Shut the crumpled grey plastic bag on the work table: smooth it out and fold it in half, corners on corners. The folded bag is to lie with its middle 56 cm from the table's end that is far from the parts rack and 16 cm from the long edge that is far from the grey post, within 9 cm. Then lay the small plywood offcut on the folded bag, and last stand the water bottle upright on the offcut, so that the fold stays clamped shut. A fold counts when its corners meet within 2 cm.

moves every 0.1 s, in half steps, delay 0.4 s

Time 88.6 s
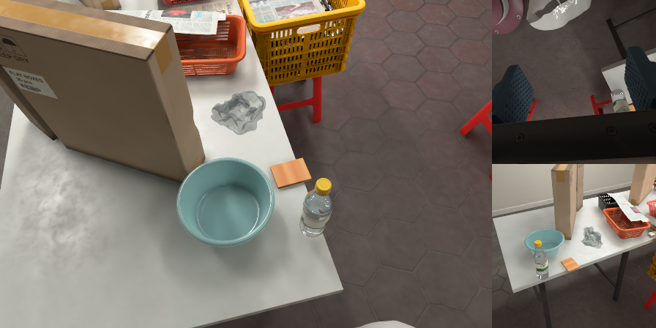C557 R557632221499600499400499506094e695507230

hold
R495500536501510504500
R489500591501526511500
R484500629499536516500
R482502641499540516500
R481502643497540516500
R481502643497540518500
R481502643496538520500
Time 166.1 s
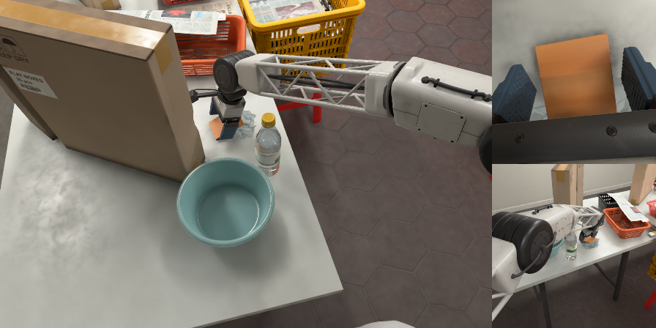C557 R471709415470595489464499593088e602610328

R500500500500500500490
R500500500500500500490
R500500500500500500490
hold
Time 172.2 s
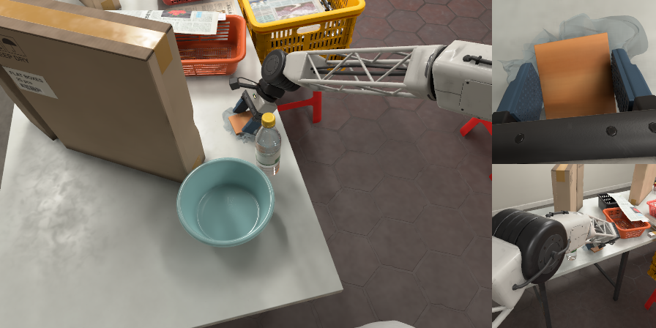C557 R487710419440576476464501593069e617602334

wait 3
R499508498
R499500498
R499494498
R498488499
hold
R500496500
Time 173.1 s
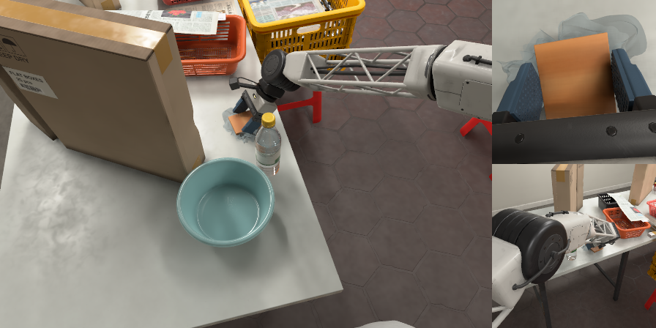C557 R487710419440576476464500593069e617602334

hold
R500498500
hold
hold
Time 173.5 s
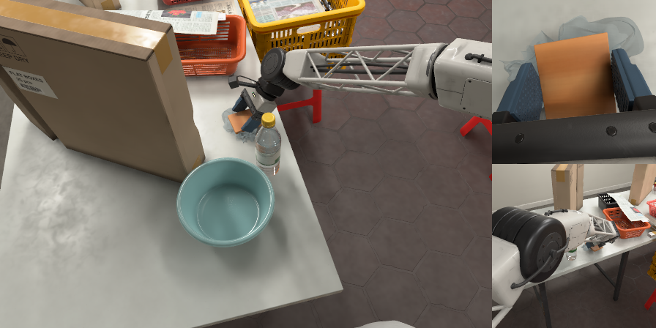C557 R487709419440577477464500593069e617601333

hold
R500496500
R500490500
R500488500
R500490500
R500494500
hold
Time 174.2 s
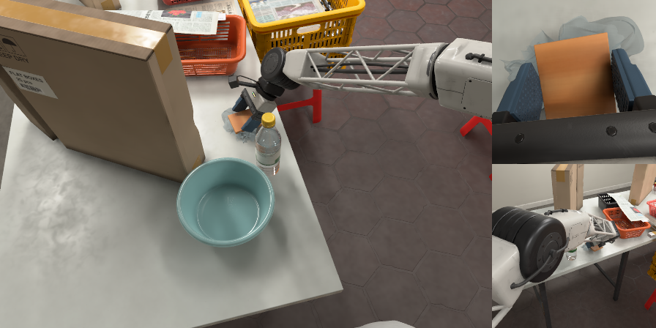C557 R487708419440577477464500593069e617600333

hold
hold
R500504500
R500508500500500500525
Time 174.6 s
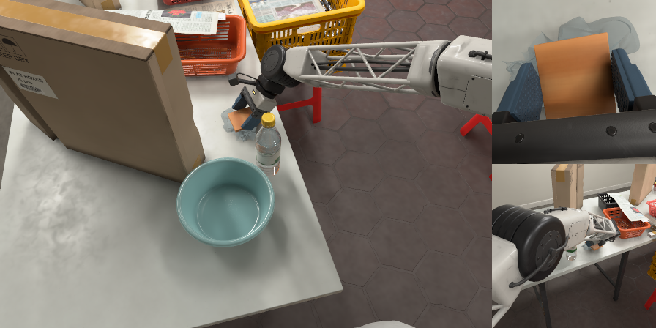C557 R487706419440577477464500593069e618599333

hold
hold
hold
hold
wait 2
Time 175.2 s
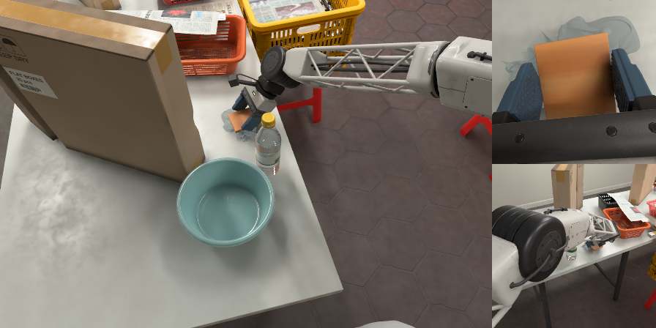C557 R487707419440577477464500593074e618600333

hold
hold
R500498500
R500492500
